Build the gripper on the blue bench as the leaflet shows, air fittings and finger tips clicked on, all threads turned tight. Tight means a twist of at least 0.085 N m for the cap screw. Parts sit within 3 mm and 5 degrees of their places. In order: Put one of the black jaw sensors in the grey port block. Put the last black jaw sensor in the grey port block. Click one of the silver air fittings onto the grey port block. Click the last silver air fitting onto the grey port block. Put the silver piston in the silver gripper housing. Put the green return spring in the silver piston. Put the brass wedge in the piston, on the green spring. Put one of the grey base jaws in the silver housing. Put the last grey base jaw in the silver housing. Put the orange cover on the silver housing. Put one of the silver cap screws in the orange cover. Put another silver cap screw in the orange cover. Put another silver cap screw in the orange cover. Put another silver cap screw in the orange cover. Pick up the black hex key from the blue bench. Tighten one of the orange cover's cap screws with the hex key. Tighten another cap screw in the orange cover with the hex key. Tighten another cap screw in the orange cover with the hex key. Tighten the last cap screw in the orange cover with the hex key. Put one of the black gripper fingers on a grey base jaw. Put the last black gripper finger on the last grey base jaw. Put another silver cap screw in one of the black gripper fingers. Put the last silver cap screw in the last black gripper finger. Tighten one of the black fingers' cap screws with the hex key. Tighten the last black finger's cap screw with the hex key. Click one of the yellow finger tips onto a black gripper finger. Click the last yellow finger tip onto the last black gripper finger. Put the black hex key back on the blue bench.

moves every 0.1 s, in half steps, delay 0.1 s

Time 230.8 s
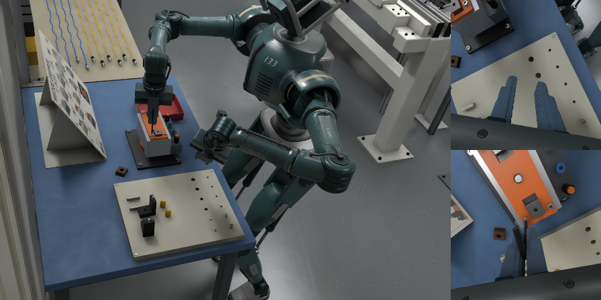C541 R472754568499600500598501518005e476707643 L513754532484588545591531473024e592706478

R500500500498388501500
R500500500498386501500
R498500501500386500500
R500500500500386500500
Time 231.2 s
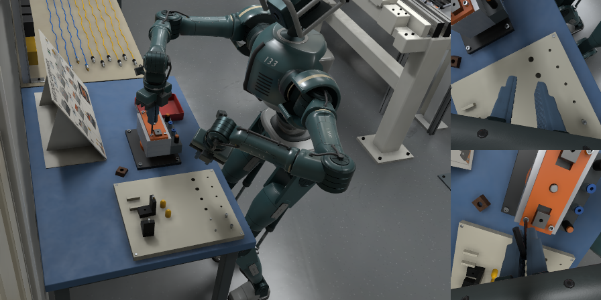C541 R472754568499600499550501586005e475708643 L513754532484588545591531473024e592706478

R500500500500386500500
R500500500500384500500
R498500501500384500500
R500500500500386500500
